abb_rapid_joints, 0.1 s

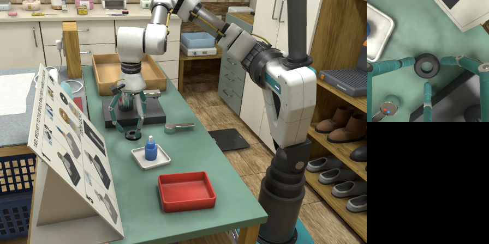R joints 137 29 -111 116 115 -76 147, 559 -49 25, 0 -1 -100, 35 -94 1, 55, tips 0 -34 199, 29 17 200, -30 17 199. Torso joints 181. Base. Camera 598 908 585, -18 -86 -48, -98 18 5
MoveAbsJ [137.5,29.1,-111.2,115.7,115.4,-75.8,147.4], vmax, fine, tool0;
g_MoveTo 55.3;
Set_thumb [0.0,-34.0,198.8];
Set_index [29.4,17.1,199.6];
Set_middle [-29.8,16.6,199.5];
Set_torso [180.8];
Set_base [0.0,0.0,0.0];

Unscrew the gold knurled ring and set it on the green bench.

MoveAbsJ [141.6,29.7,-107.5,111.8,121.4,-81.9,146.6], vmax, fine, tool0;
g_MoveTo 63.3;
Set_thumb [0.0,-37.7,198.8];
Set_index [33.4,19.5,199.6];
Set_middle [-33.6,19.2,199.5];
